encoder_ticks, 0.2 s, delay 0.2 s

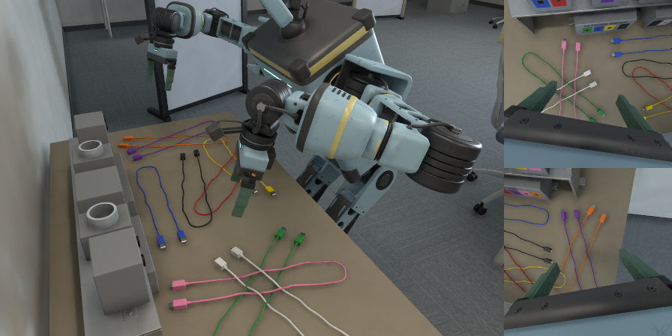R joints 136 79 -89 124 95 -87 25, 447 -359 209, 27 10 -96, 34 -94 0, 110. L joints 139 80 -92 125 95 -86 26, 441 356 210, 28 -11 -95, -35 -94 0, 110. Torso joints 362. Base. Camera 677 968 680, -34 -78 -53, -91 40 0
3596,2952,1035,3456,3123,1063,2335,110,3633,2957,1000,3470,3129,1071,2340,110,362,0,0,2048

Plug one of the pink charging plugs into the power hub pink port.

3596,2950,1035,3455,3122,1064,2335,110,3574,2945,978,3412,3072,1154,2308,70,362,0,0,2048
